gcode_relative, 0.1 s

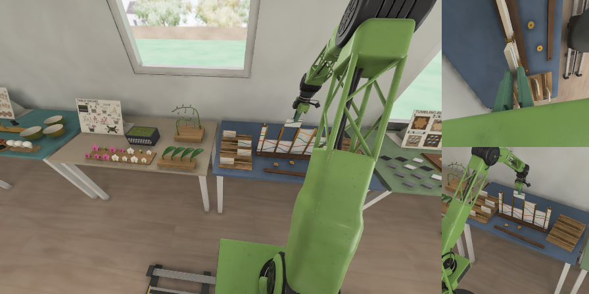R 861 -178 1048, -1 0 -100, -100 0 1, 10. Base. Camera 21 204 1588, 71 8 -70, 11 -99 0

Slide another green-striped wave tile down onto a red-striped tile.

G91 G1 X0.0 Y0.0 Z-3.2 A0.0 B-0.2 C0.0 S6.6
